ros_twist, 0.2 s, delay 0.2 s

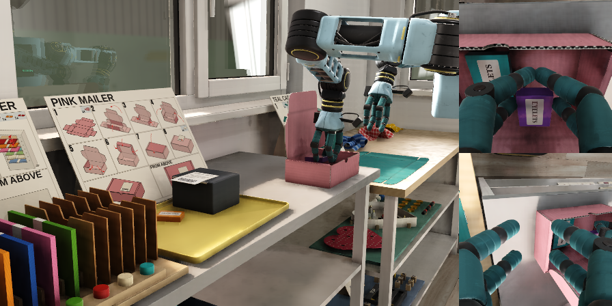R 346 -222 145, 4 42 -91, -4 91 41, 31, tips 19 -23 131, 19 24 132, -19 23 131, -19 -23 131. L 411 -12 71, 8 0 -100, 3 100 1, 0, tips 18 6 130, 19 -7 131, -19 -27 131, -19 26 131. Base. Camera -120 1267 344, 55 -81 -19, -83 -56 0

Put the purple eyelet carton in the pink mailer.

right_twist: {linear: {x: 0.000, y: 0.000, z: 0.000}, angular: {x: 0.00, y: 0.00, z: 0.00}}
right_gripper: {position: 0.031}
right_thumb: {thumb_x: 0.000, thumb_y: 0.000, thumb_z: 0.000}
right_index: {index_x: 0.000, index_y: 0.000, index_z: 0.000}
right_middle: {middle_x: 0.000, middle_y: 0.000, middle_z: 0.000}
right_ring: {ring_x: 0.000, ring_y: 0.000, ring_z: 0.000}
left_twist: {linear: {x: 0.003, y: 0.000, z: -0.069}, angular: {x: 0.00, y: 0.00, z: 0.00}}
left_gripper: {position: 0.000}
left_thumb: {thumb_x: 0.000, thumb_y: 0.000, thumb_z: 0.000}
left_index: {index_x: 0.000, index_y: 0.000, index_z: 0.000}
left_middle: {middle_x: 0.000, middle_y: 0.000, middle_z: 0.000}
left_ring: {ring_x: 0.000, ring_y: 0.000, ring_z: 0.000}
cmd_vel: {linear: {x: 0.000, y: 0.000}, angular: {z: 0.00}}
